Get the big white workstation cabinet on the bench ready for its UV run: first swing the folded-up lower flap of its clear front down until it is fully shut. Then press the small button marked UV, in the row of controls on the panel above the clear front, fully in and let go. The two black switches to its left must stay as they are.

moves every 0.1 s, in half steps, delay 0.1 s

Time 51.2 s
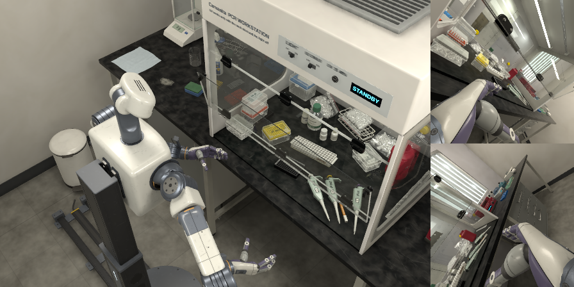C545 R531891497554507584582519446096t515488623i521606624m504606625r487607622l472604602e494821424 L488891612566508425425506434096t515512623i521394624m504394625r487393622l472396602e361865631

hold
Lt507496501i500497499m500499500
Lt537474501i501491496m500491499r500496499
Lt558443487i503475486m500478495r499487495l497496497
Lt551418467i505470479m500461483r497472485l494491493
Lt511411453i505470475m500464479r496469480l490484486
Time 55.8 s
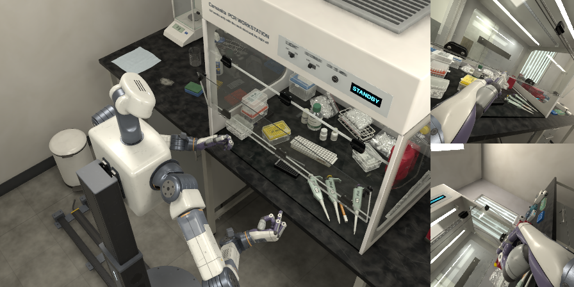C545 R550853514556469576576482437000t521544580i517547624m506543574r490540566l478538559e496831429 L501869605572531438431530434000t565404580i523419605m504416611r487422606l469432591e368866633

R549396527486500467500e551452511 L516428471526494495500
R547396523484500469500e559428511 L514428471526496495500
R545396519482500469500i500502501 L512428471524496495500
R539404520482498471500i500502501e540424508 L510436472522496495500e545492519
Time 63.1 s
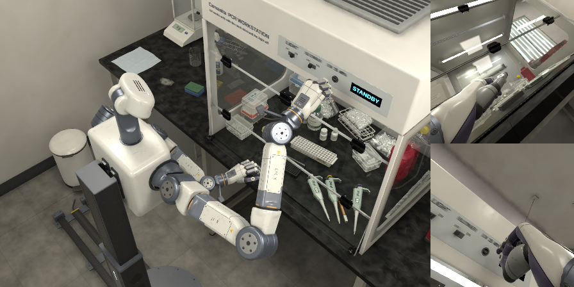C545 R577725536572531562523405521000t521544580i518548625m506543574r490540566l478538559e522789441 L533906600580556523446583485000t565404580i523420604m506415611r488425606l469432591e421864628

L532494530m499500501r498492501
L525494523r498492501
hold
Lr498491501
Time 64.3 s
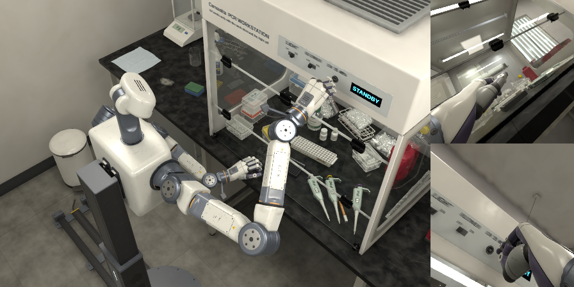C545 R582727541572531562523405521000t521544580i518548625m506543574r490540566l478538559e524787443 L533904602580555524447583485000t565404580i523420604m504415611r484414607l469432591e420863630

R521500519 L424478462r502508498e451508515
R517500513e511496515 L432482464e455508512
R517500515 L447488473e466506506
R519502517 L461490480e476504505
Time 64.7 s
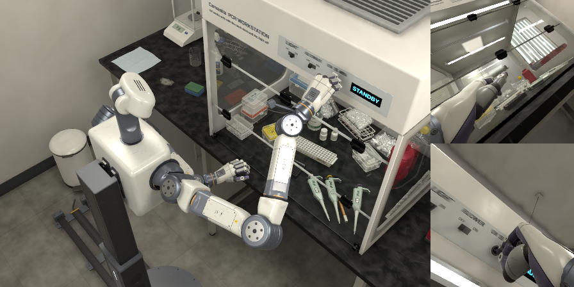C545 R587728546572531563522405521000t521544580i518548625m506543574r490540566l478538559e526784446 L519901595580556523446583485000t565404580i523420604m505416611r486421606l469432591e410864634

R517504515i499502501 L476494491
L492500498
hold
Ri498508503
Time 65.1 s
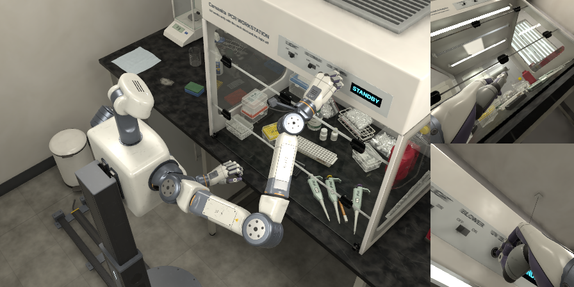C545 R588727547572530563522405521000t521544580i518543623m506543574r490540566l478538559e527783448 L513899592580556523446583485000t565404580i523420604m505416611r486421605l469432591e407865634

hold
Ri498507502
R515510513i498510503
L506504504
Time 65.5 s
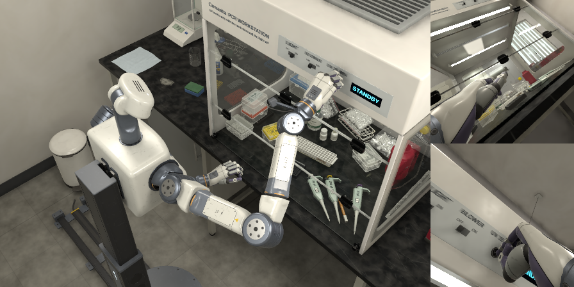C545 R588727547572530563522405521000t521544580i518543622m506543574r490540566l478538559e527783448 L513899592580556523446583485000t565404580i523420604m505416611r486421605l469432591e407865634

Ri498511504 L508506506
Ri498511504 L510506507
L508504506
Ri498512504
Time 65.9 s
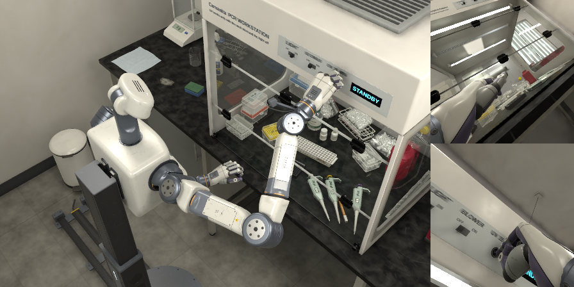C545 R587727547572530563522405521000t521544580i518543623m506543574r490540566l478538559e527783448 L513899592580556523446583485000t565404580i523420604m505416611r486421605l469432591e407865634

Ri497513504
hold
R512508509i497514504
R504508500i497515504
R493508486i497515504
R476504469
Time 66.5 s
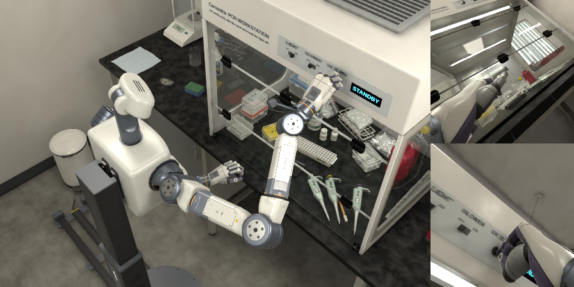C545 R587728547571531563522405521000t521544580i517548625m506543574r490540566l478538559e527784447 L513900593580556523446583485000t565404580i523420604m505416611r486421605l469432591e407865634

R461500454i498509502
R449498443i500499500
R451498445i501493498
R462500460i501492498
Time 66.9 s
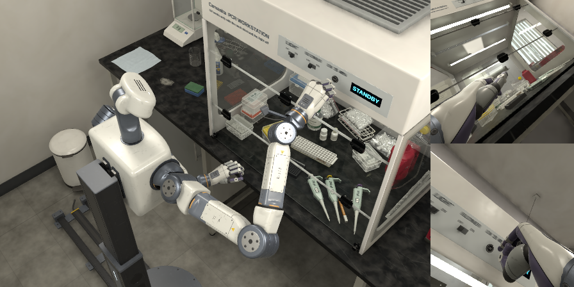C545 R579728538572530563522405521000t521544580i516555627m506543574r490540566l478538559e523789442 L514900593580556523446583485000t565404580i523420604m505416611r486421605l469432591e407865634

R477500477
R492502492
hold
hold
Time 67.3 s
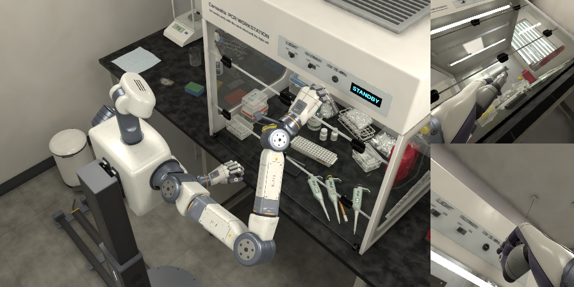C545 R575728533572531562522405521000t521544580i517548625m506543574r490540566l478538559e520793438 L514900593580556523446583485000t565404580i523420604m505416611r486421605l469432591e407865634

hold
hold
hold
hold
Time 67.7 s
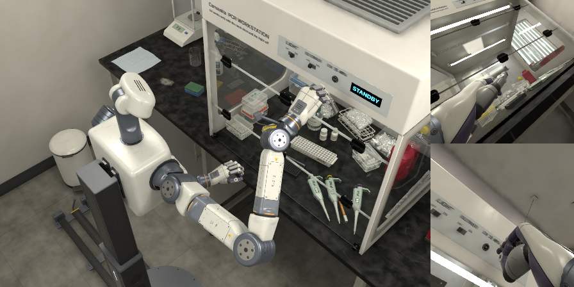C545 R575728533572531563522405521000t521544580i517548625m506543574r490540566l478538559e520793438 L514900593580556523446583485000t565404580i523420604m505416611r486421605l469432591e407865634

hold
hold
hold
hold
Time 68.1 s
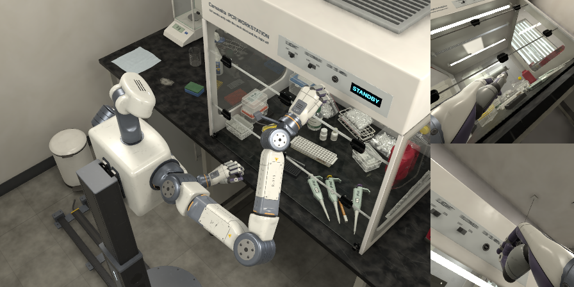C545 R575728533572531563522405521000t521544580i517548625m506543574r490540566l478538559e520793438 L514900593580556523446583485000t565404580i523420604m505416611r486421605l469432591e407865634

hold
R500500500
hold
hold
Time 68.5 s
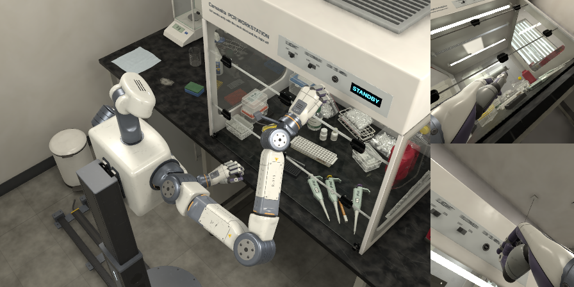C545 R575728533572531563522405521000t521544580i517548625m506543574r490540566l478538559e520793438 L514900593580556523446583485000t565404580i523420604m505416611r486421605l469432591e407865634

done
